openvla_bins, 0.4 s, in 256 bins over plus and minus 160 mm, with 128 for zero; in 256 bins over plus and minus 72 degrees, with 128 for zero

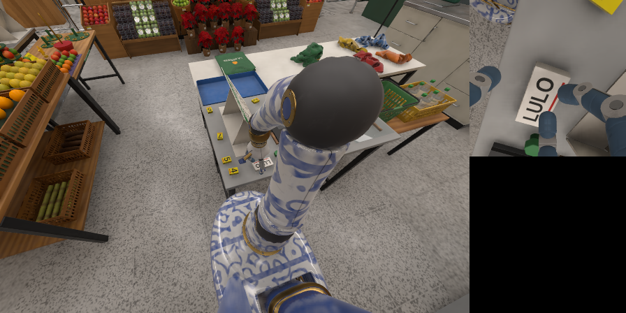R 104 21 715, 9 50 86, -21 -83 51, 47, tips 0 -56 146, 17 10 147, -17 9 147. Base. Camera 669, 0 -55 -84

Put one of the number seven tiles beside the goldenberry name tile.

48 103 143 129 135 130 84 128 128 128 128 128 128 128 128 128 128 128 128
